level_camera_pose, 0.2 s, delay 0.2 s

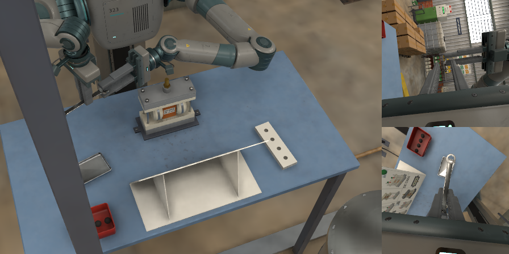R -271 1166 953, -1 100 1, -69 -1 72, 13. L -224 1176 998, -73 1 -69, 0 -100 0, 30. Base. Camera 2420, 3 81 59, 100 -3 0
R432791488499600501431499572013 L444794500427501431500400500030 B500500500

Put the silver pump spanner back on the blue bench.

R432791488499600501431499572000 L443794498428500431500400500030
